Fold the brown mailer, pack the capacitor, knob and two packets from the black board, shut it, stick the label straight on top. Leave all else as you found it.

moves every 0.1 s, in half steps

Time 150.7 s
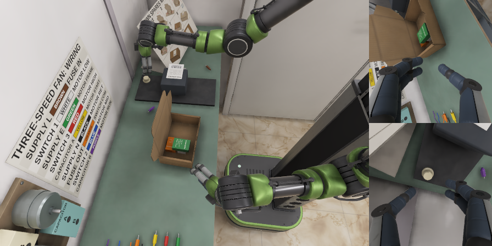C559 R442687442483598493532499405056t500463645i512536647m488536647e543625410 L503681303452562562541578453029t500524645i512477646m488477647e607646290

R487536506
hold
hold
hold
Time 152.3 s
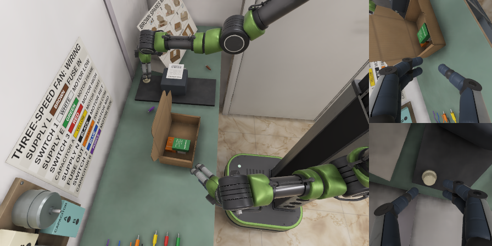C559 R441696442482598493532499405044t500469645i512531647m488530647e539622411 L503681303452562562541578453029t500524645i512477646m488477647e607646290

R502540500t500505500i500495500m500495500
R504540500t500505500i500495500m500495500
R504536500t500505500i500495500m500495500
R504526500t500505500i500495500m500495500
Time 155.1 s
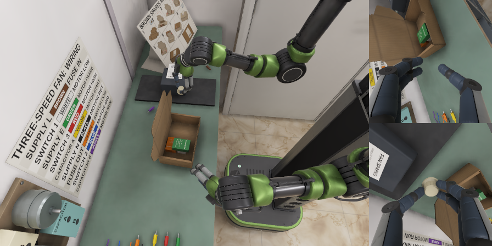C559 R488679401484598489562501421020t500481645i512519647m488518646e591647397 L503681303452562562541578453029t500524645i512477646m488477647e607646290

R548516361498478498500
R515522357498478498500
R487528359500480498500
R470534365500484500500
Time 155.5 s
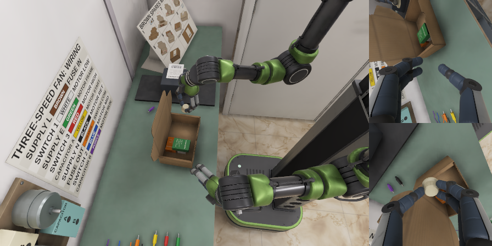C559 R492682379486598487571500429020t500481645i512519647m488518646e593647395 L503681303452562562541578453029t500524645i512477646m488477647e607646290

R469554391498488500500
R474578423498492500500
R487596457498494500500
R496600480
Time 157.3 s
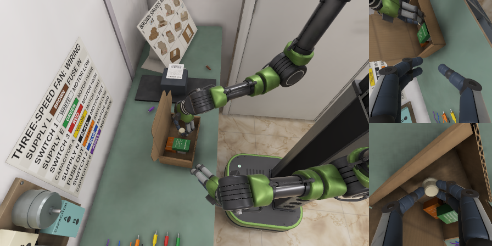C559 R487706363487598486575500434020t500481645i512519647m488518646e588646391 L503681303452562562541578453029t500524645i512477646m488477647e607646290

Rt500501500i500499500m500499500
Rt500499500i500502500m500502500
Rt500497500i500503500m500503500
Rt500496500i500504500m500504500
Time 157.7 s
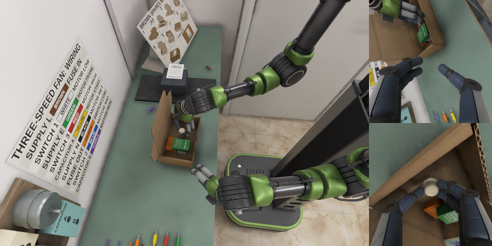C559 R487706363487598486575500434023t500480645i512520647m488519647e588646391 L503681303452562562541578453029t500524645i512477646m488477647e607646290

hold
Ri500503500m500503500
Rt500498500m500502500
Rm500502500
hold
R502488502t500499500
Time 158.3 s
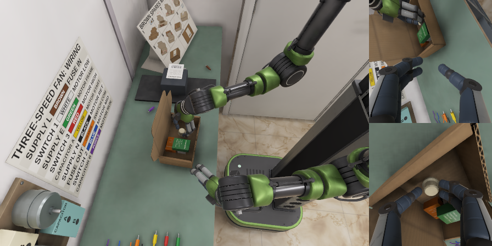C559 R487706363487598486575500434032t500475645i512524647m488524647e588646391 L503681303452562562541578453029t500524645i512477646m488477647e607646290

R502470502
R502452502
R502438500
R504442500
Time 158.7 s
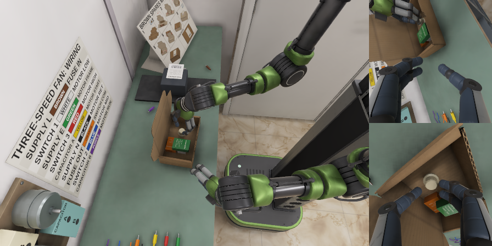C559 R487701363487598486575500434033t500475645i512525647m488524647e588646391 L503681303452562562541578453029t500524645i512477646m488477647e607646290

R502460500
R502480500
hold
hold
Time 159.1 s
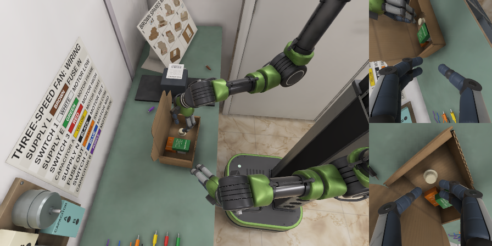C559 R487695363487598486575500434033t500475645i512525647m488524647e588646391 L503681303452562562541578453029t500524645i512477646m488477647e607646290

hold
R508452513484502500500t500496500i500504500m500504500 L495502541500498502500t500496500i500504500m500505500
R514414529466504500500t500491500i500509500m500509500 L488506582502496504500t500489500i500511500m500511500
R525410553436510502500 L483510613503494506500t500498499i500502499m500503499
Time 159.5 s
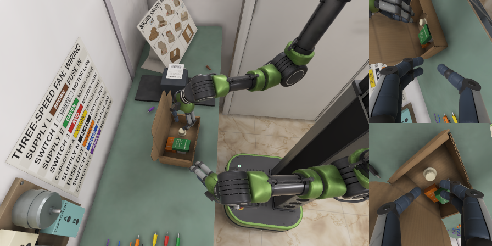C559 R488689364487597479574495433039t500471645i512528647m488527647e589647393 L502681308451562561541579454022t500520645i512480646m488481647e607646289

R535432572412514505500 L485512625503492506500t500498500i500502500m500503500
R542454584396520507500 L483512629503492508500t500496500i500505500m500505500
R543464587389528511500 L483512629503492508500t500497501i500503501m500504501
R535472592389534515500 L485522613503494506500t500496500i500504500m500505500
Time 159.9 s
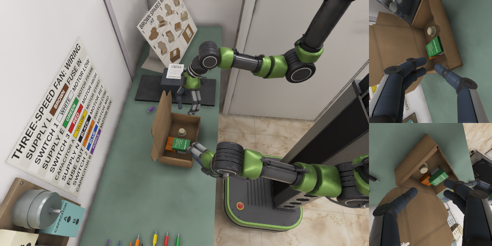C559 R494680376481573435568462438050t500466645i512533647m488533647e601648397 L499683328446559560540580456012t500516645i512485647m488486647e605646284

R518478599397538516500 L489536592502496504500
R476492604425530513500 L493548559t500495498i500504499m500505498
R433506599455520509500 L498554531502498502500t500499500i500501500m500502500
R408510557 L501556512t500496499i500503499m500504499
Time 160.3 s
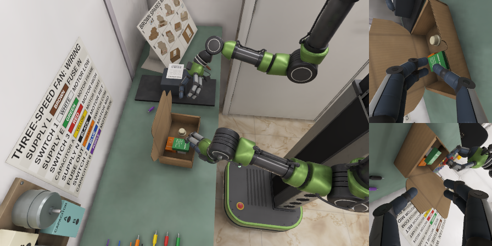C559 R492678391464535414562440450050t500466645i512533647m488533647e602648397 L497690340444558559540581458006t500512644i512488646m488490646e601647282

R404510510 L502550502t500494498i500505498m500505498
R435504460 L504538500t500502501i500501500m500500499
R474502433 Lt500510505i500500501m500497501
R516502436500506500500 Lt500517508
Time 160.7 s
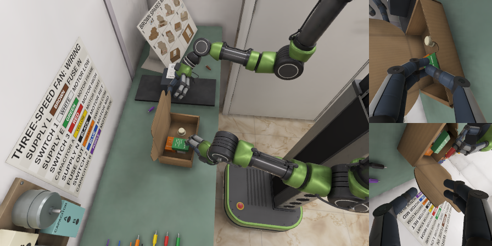C559 R480679389462532413562439451050t500466645i512533647m488533647e593647400 L497694340443558559540582458000t500498638i512489646m488491646e602647282

R544502450500512500500 Lt500520509
R557500459498518500500 Lt500523510
R557498455496522502500 Lt500526510
R544492444494526503500t500503500 Lt500528510
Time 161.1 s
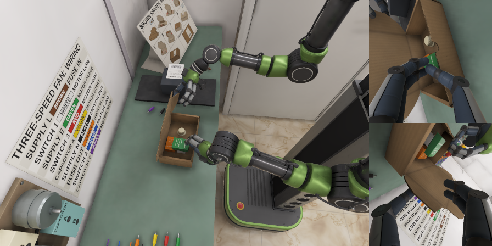C559 R487679382455532417558439446054t500462645i512533647m488533647e605648396 L497694340443558559540582458000t500499640i512489647m488489647e601647282

R526488434492528503500t500505500 Lt500531510
R504486431492532503500t500506500 Lt500533510
R486486433493536505500t500507500 Lt500535509
R466488438495538505500t500507500 Lt500536509
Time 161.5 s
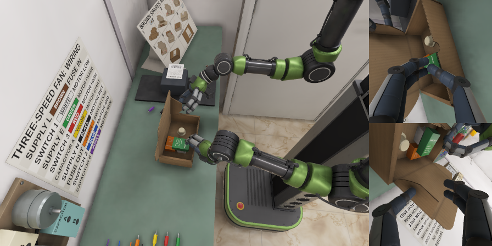C559 R490678373443529423550438439053t500463646i512533647m488533647e616647396 L497693340443558559540582458000t500502642i512489647m488489647e601647282

R451490445497538504500t500507500 Lt500538508
R438492457497532504500 L502528500t500539508
R434494468498526504500 Lt500539507
R449498480498516502500t500501499
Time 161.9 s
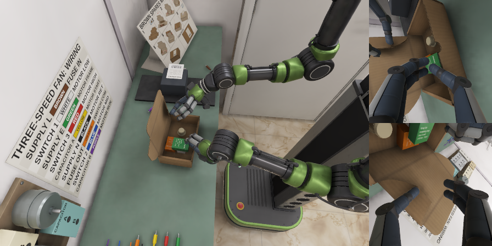C559 R481676365427526437537438431047t500470646i512533647m488533647e613647398 L497693340443558559539582458000t500506643i512489647m488489647e601647282

R469498490 Lt500538507
Rt500498500 Lt500538507
R492500499t500497500
Rt500497500 Lt500538507
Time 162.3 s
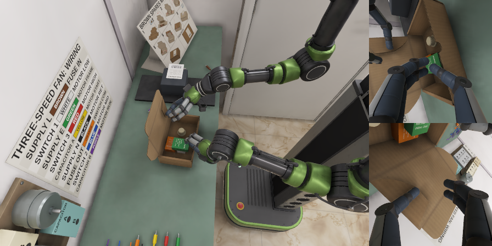C559 R478676364424525440535438430047t500469645i512533647m488533647e611647398 L497693340443558559539582458001t500507644i512489647m488489647e601647282

Rt500496500 Lt500538506
hold
R500504504500498498500t500503501i500495500m500496500 Lt500538506
R528506519502484498500t500511501i500487500m500488500
R557510541502468496500m500488500
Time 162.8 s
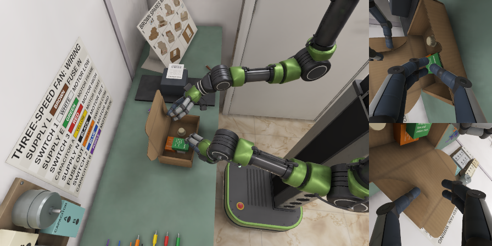C559 R480676365427526437537438431036t500474646i512527647m488527647e611647398 L497692340443558559540582458001t500507644i512489647m488489647e601647282

R563510575501456494500t500512500i500487500m500488500
R556510594499456490500t500511500i500487500m500487500
R556510578489488475500t500505500i500494500m500489500
R564514545476526455500t500505500i500493500m500494500
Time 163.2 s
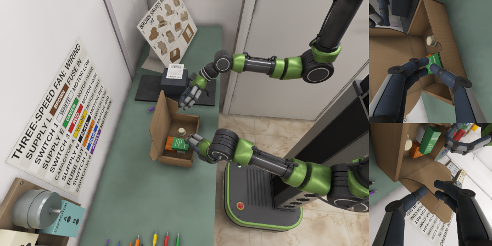C559 R491678378441530425542432440012t500485646i512515647m488514647e615647395 L497692340443558558540582458001t500507644i512489647m488489647e601647282

R574518511471562441500t500502499i500497499m500498499
R573522487470582437500t500503500m500498500
R549522452468586435500t500504499i500497499m500496499
R518522417462584434500t500507497i500495498m500493498
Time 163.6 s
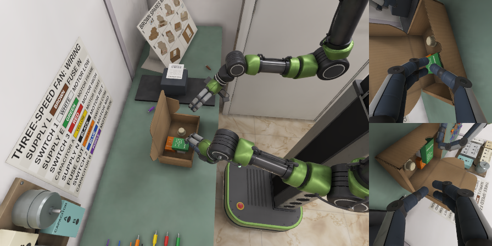C559 R502682374426542447490415448005t500488645i512511646m488511646e626645397 L497692340443558558539582458001t500507644i512489647m488489647e601647282

R493526392462578438500t500500501i500499500m500499500
R480534386467570442500t500498501
R483548409477550456500i500502501m500503501 L502530498
R487562445 L502526498
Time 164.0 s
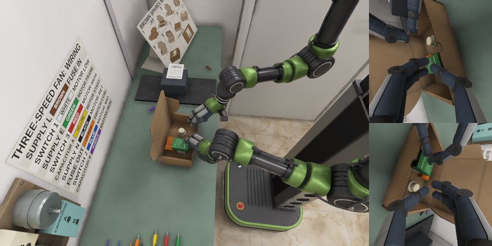C559 R500688359424556466451417473005t500488646i512511646m488510646e615647401 L497692340443558558540582458002t500508644i512489647m488489647e601647282

R493566475492512487500 L502516498
R495562491 L504508498
R498544496 L504508498
Rt500493503
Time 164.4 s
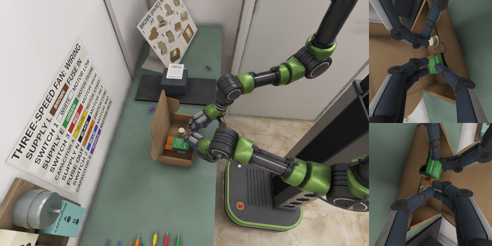C559 R500694358425558467447418477000t500499641i512511646m488511647e613647401 L497691341443558559539582458011t500517647i512489647m488489647e600647283

Rt500486506 Lt500527503
Rt500481507 Lt500524502
Rt500478508 Lt500522502
R491524495t500475509 Lt500521502
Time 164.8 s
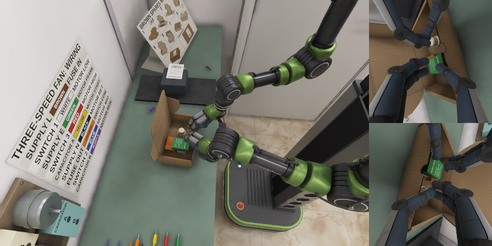C559 R500694358426558467447419476000t500501639i512511647m488511647e612647401 L497690341443557559539582458013t500519648i512489647m488489647e601647283

Rt500472510 L503518494t500523501i500497500m500496500
Rt500470510 L505494491t500532499i500488500m500488500
Rt500467510 L505464487t500540496i500480500m500480500
Rt500465510 L498436468507504495500t500538496i500481500m500481500
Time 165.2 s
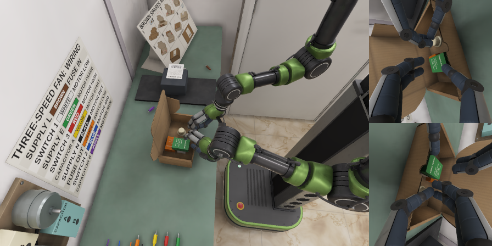C559 R500694357426559467446419476000t500498641i512511647m488511647e612647401 L497687340443557559539582459043t500537647i512476647m488476647e601647282

Rt500463509 L487422443517508492500t500528496
Rt500462509 L454422421533516486500t500515497
Rt500461508 L411428412548522484500t500491501
Rt500461507 L378434406558526481500t500480502
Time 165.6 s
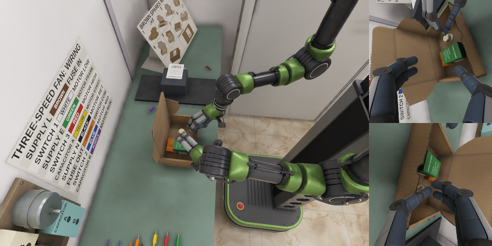C559 R499693357426558467447419476000t500494644i512511647m488511647e611647400 L490675329453548574542586471068t500553644i512467647m488467647e595647286

Rt500462507 L363438404564528480500t500479502
L364438428560528483500
L373440465551524486500t500493500
Rt500463506 L406452521535516492500
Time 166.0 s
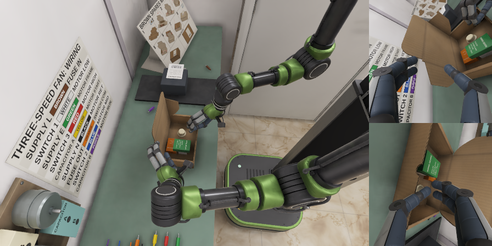C559 R499693357426559467446419476001t500493644i512511647m488511647e611647400 L472666320467528590547588490051t500536646i512467647m488467647e566645284

Rt500463506 L444468571
L480484599506502499500
Rt500462506 L499492605499502508500
L507496574489506529500
